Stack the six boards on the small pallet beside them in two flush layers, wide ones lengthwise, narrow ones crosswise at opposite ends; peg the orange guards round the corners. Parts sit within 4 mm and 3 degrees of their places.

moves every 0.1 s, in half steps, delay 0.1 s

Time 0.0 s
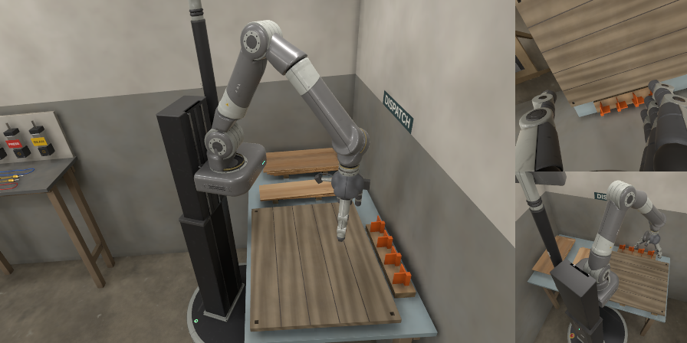C532 R551680459500600500536500593152t500408676i530590678m500590678r470590678e493546506

hold
B496500500
B484500501
B470500502
B457500502
B448500503
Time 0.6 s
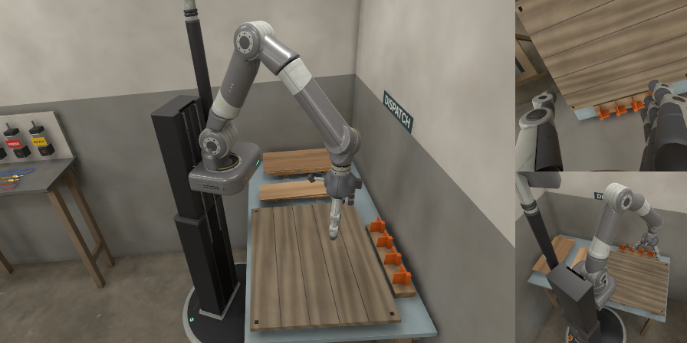C532 R540680464500600500535500594152t500408676i530590678m500590678r470590678e482546510

B443500503
B443500503
B448500503
B457500503
B470500502
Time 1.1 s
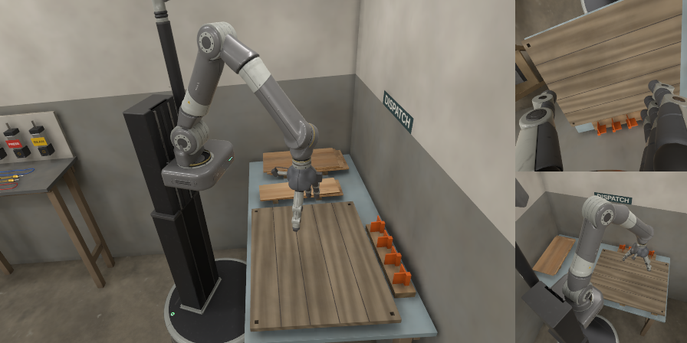C532 R512680476500600500534500594152t500408676i530590678m500590678r470590678e455546521

B484500501
hold
hold
hold
hold
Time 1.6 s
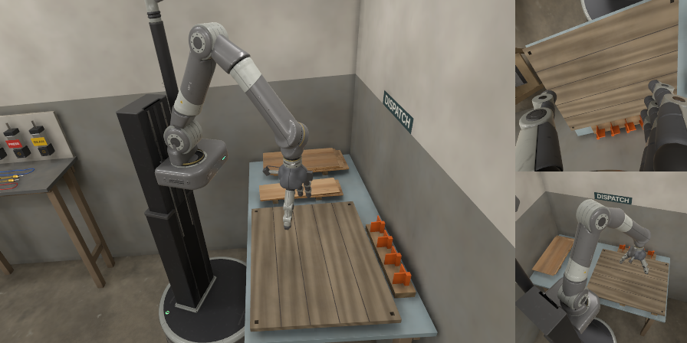C532 R511680477500600500534500594152t500408676i530590678m500590678r470590678e452546522

R499500502t500501500i500499500m500499500r500499500
R502504508t500509500i500491500m500491500r500491500
R502506518500498500500t500512500i500488500m500488500r500488500
R503512538500496500500t500511499i500489499m500489499r500489499
R505518557500494500500t500508499i500490499m500490499r500490499
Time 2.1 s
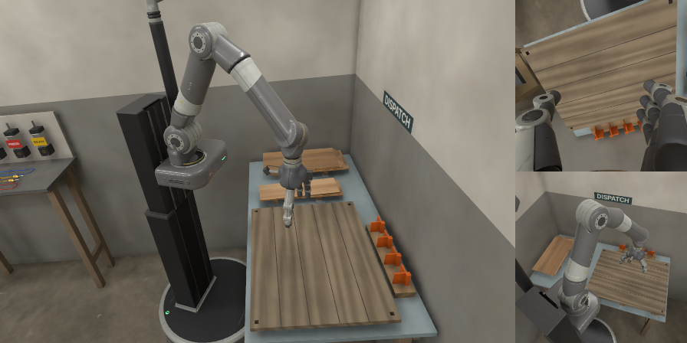C532 R511682481500600500533500595137t500419676i530578678m500578678r470578678e452546524

R509526576500492500500t500507500i500489500m500489500r500489500
R512530593500492500500t500507500i500488500m500488500r500488500
R512536607500490500500t500507500i500495500m500495500r500495500
R510538616500488500500t500507500i500495500m500495500r500495500
R511538619501488498500t500508499
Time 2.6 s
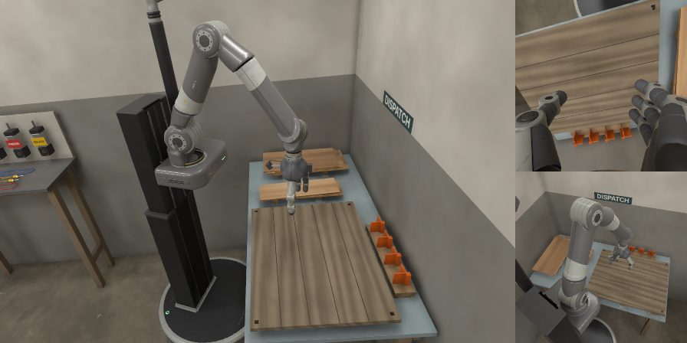C532 R514691508500600500524500597115t500428676i530566678m500566678r470566678e455546531

R514538618501488498500t500503500i500495500m500495500r500495500
R512540617502488501500t500500499i500499500m500499500r500499500e531516547
R514540618502488501500t500501500i500498500m500498500r500498500
R514540618501488498500t500514501i500493501m500493501r500493501
R512538617501488498500t500503500i500501500m500501500r500501500
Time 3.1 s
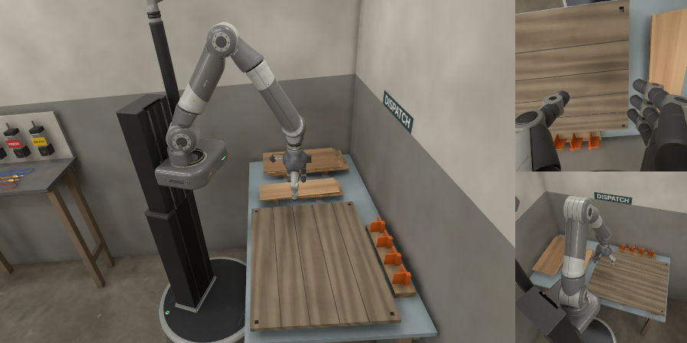C532 R517702540500600500513500599105t500433676i530562678m500562678r470562678e462551544

R510538616501488498500
R512540617503490499500
R514538618503490499500
R512538617501488498500e523536569
R509536610501488498500e518536570
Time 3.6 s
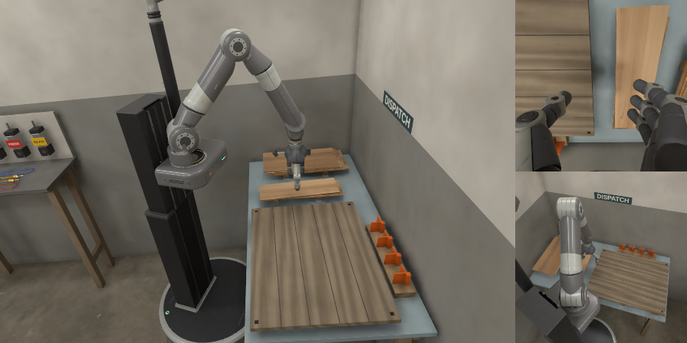C532 R521713573500600500502500600105t500435676i530564678m500564678r470564678e470559561

R509534600500490500500
R508528581500492500500
R507520561503494499500
R506512541503496499500
R503508524501496498500
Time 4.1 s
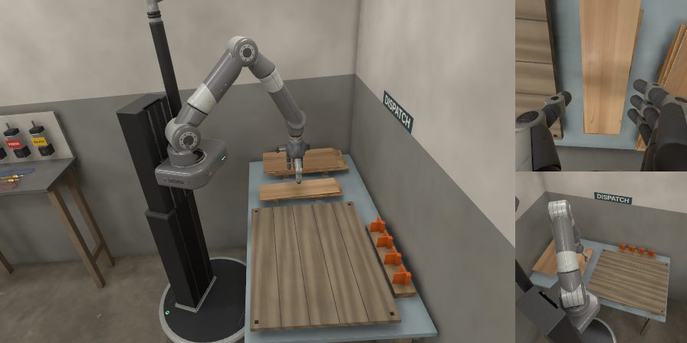C532 R523720594499600500495500600106t500435676i530564678m500564678r470564678e474567574

R500504510
hold
R500498500
hold
hold
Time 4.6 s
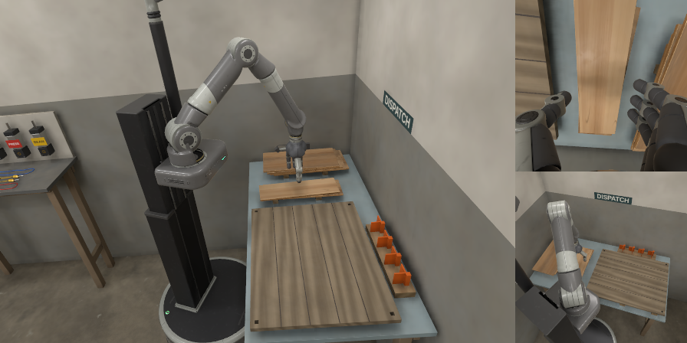C532 R523720595500600500494500600106t500435676i530564678m500564678r470564678e474568574

hold
hold
R501508498
R501522498
R502540501
R503556502
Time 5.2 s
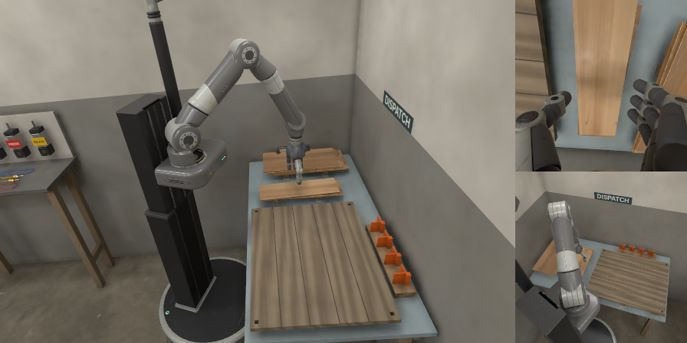C532 R523725595500600500494500600106t500435676i530564678m500564678r470564678e476571575

R505564503
R503564502
R503550502
R502534501
R500520500
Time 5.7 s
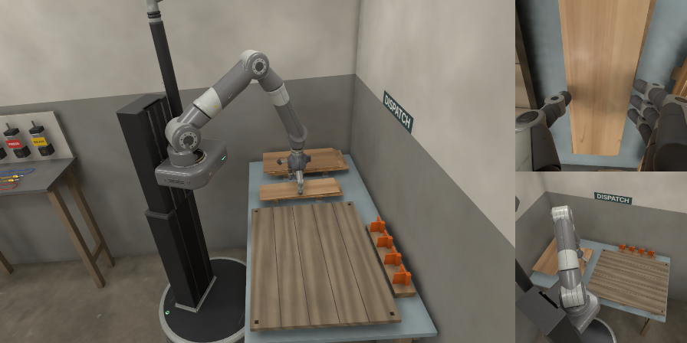C532 R525740596500600500494500600106t500435676i530564678m500564678r470564678e483582578

R498514499
R500508500
hold
hold
Rt500505500i500495500m500495500r500495500
hold
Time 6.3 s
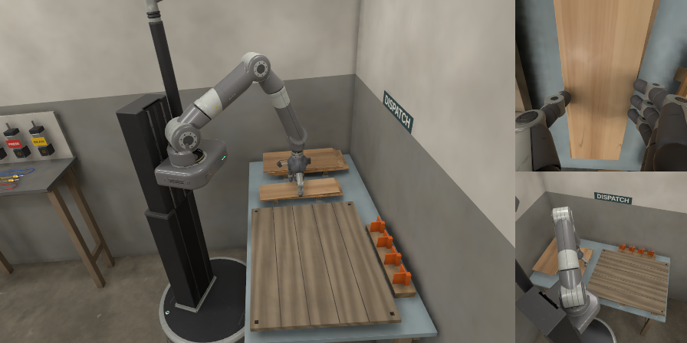C532 R525741596500600500494500600106t500434676i530564678m500564678r470564678e484584578

Ri500495500m500495500r500495500
Ri500494500m500495500r500495500
Rt500498500m500494500r500495500
Ri500494500r500494500
Ri500494500m500494500r500494500
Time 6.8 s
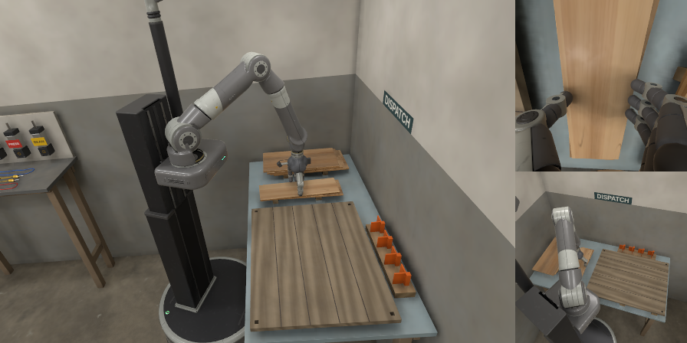C532 R525741596500600501494499600098t500437676i530558678m500558678r470558678e484584578

Rm500499500r500499500
Rt500508500i500497500m500497500r500497500
Rt500521500i500491500m500491500r500491500
Rt500532498i500485500m500485500r500485500
Rt500535496i500482499m500482499r500483499
hold
Rt500534496i500482499m500482499r500482499
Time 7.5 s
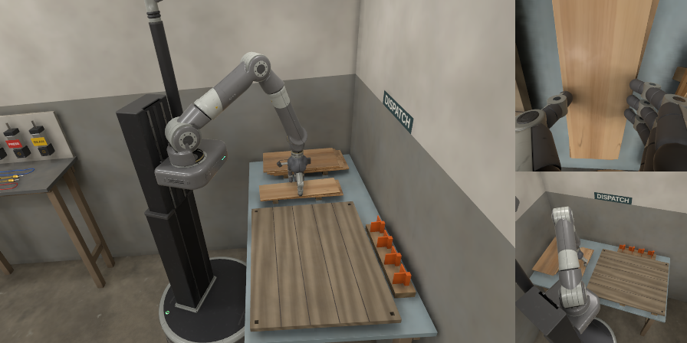C532 R525741596500600501494499600097t500437676i530557678m500557678r470557678e484583578

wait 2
R499494497
R499480497
R501454498500500500500
R500434493e469450489
R498432460
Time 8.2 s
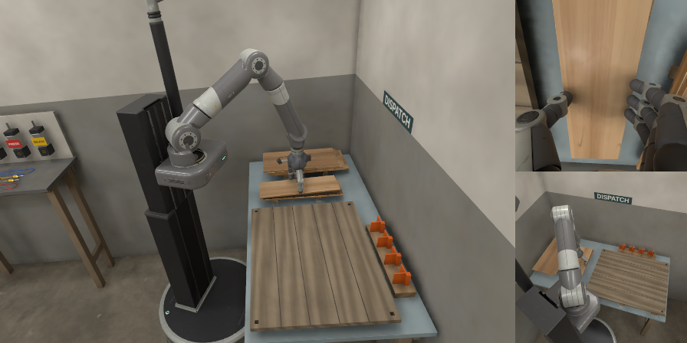C532 R525733595500600501494499600096t500437676i530557678m500557678r470557678e480577576

R501444423500502500500
R502470390
R502492373
R501502367
R502502366499502502500
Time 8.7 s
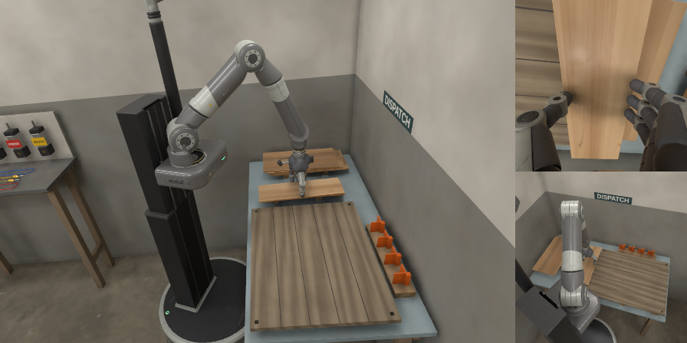C532 R525726566500600501495499600096t500437676i530557678m500557678r470557678e481568556

R502502366
R501502367e508500421
R501502367e505502421
R502502369498504499500e501504416
R502502366e498508414
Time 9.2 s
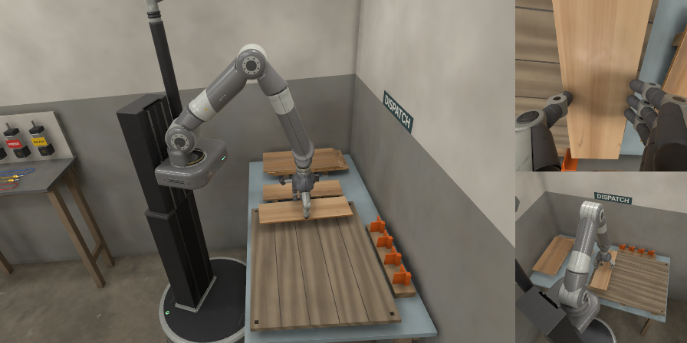C532 R525727529500600501496499600096t500437676i530557678m500557678r470557678e483569532

R501502367e496510417
R502500369e493514418
R501500370499502502500e491516421
R501500367e487520423
R502502366498502499500e486524425
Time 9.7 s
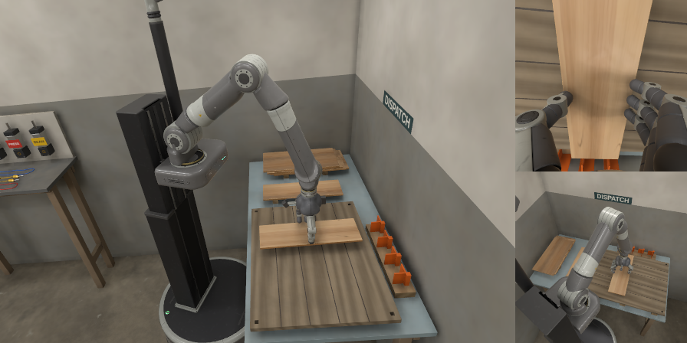C532 R526728493499600501497499600096t500437676i530557678m500557678r470557678e481573508

R502502369e485526427
R502500369498502499500e485530429
R501502367e486534432
R501502370498502499500e486538435
R501500375e486540439
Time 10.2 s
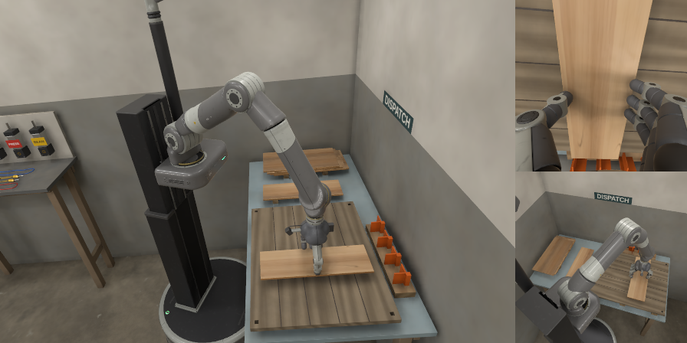C532 R526729456500600501498499600096t500437676i530557678m500557678r470557678e476582488

R501502385498502499500e488544446
R501508406e493544457
R503514432e497538469
R502518465e502528482
R501518491e506518492
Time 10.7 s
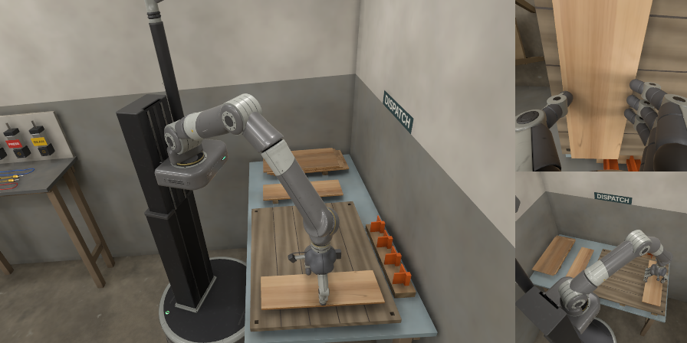C532 R526733433500600501499499600096t500437676i530557678m500557678r470557678e474593477

R501510503e504506498
Re500498500
hold
hold
hold
hold
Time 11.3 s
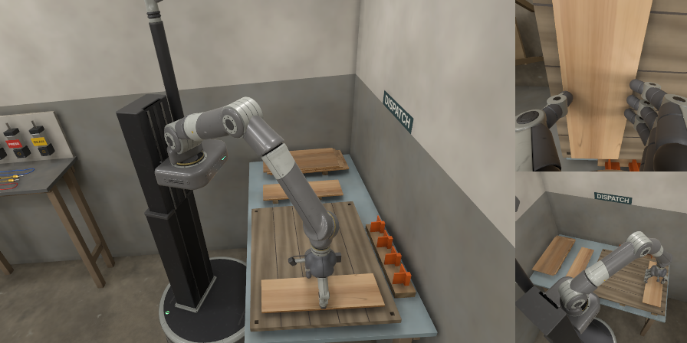C532 R526734433500600500499500600096t500437676i530557678m500557678r470557678e474593477

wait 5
R500506500502500501500
R500514500
R500518500
R500514500
hold
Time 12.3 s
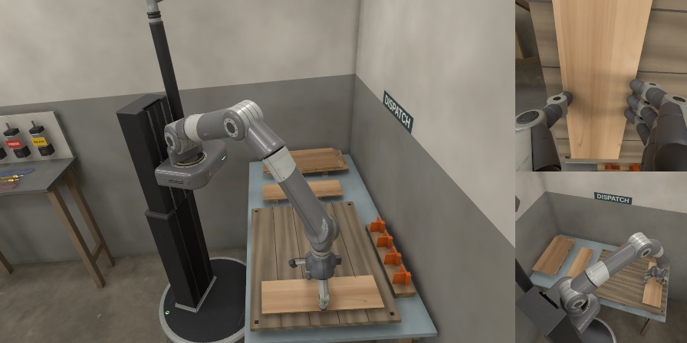C532 R527738433499600501499499600096t500437676i530557678m500557678r470557678e475596476

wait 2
R500502500t500530497i500484499m500484499r500484499
Rt500518500i500493500m500493500r500493500
Rt500502500i500503500m500503500r500503500
Rt500497500i500506500m500507500r500507500
Rt500496500i500507500m500507500r500508500
R499502502t500495500m500507500r500507500
Rt500495500i500502500m500503500
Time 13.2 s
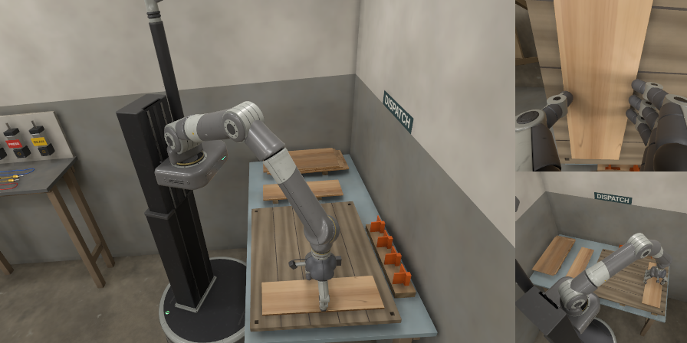C532 R527738433500600501499499600104t500436676i530563678m500563678r470563678e475596476

Rm500501500r500500499
Rm500499500r500499500
hold
hold
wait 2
Rt500500501e487504484
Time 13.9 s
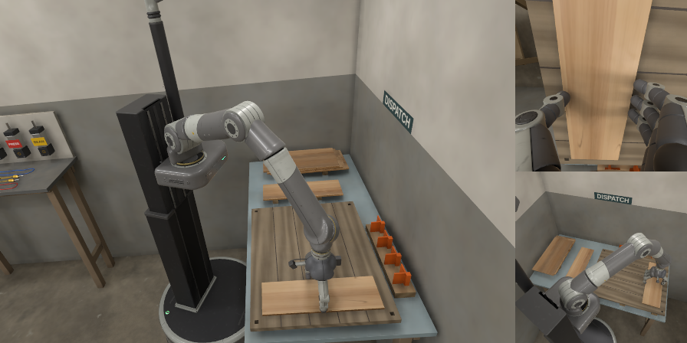C532 R526738434500600501499499600109t500432676i530564678m500564678r470564678e475596476

Rt500501500e476504474
Re473506472
Re475508473
Rt500501500e475508473
Rt500502500i500498500m500498500r500498500e475508473
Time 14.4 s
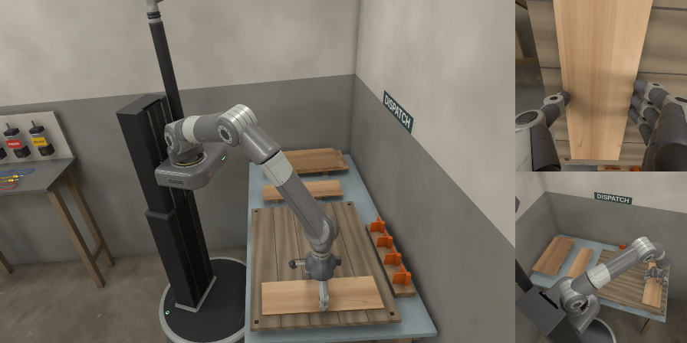C532 R526738433500600500499500600108t500433676i530564678m500564678r470564678e469598470

R500494500t500510500i500490500m500490500r500490500
R500484500t500512500i500488500m500488500r500488500
R501464503501498498500t500511500i500488500m500488500r500488500
R499442504t500507500i500488500m500488500r500488500
R491438528497494501500t500505500i500488500m500488500r500488500
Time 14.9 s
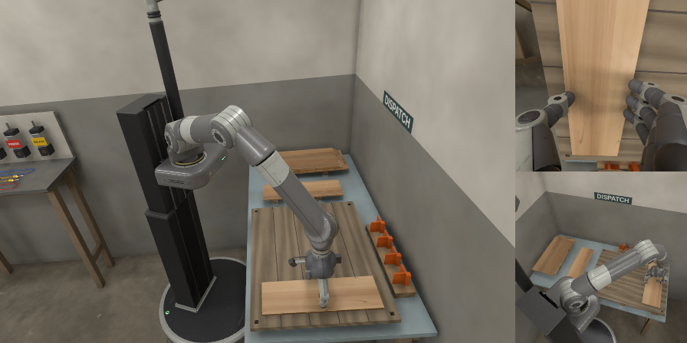C532 R527732434500600501498499600085t500444676i530552678m500552678r470552678e465592469

R483448564493486500500t500505500i500488500m500488500r500488500
R478466599490480500500t500508500i500488500m500488500r500488500
R475484618488474499500t500512500i500488500m500488500r500488500
R474496627487472498500t500512500i500488500m500488500r500488500
R476498631487472498500t500512500i500489500m500489500r500489500
